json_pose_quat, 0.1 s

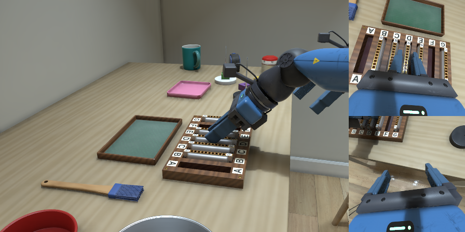R 436 -282 62, 65 22 -73, 32 -95 0, 94. L 646 -94 40, 71 -1 -70, -1 -100 0, 26. Camera 540 559 371, 27 -88 -40, -96 -27 -5
{"right": {"position": [0.436, -0.282, 0.062], "rotation": [0.059, -0.917, -0.151, -0.364], "gripper": 0.094}, "left": {"position": [0.646, -0.094, 0.040], "rotation": [0.002, 0.923, -0.006, 0.385], "gripper": 0.026}}

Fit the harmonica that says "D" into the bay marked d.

{"left": {"position": [0.647, -0.094, 0.051]}}
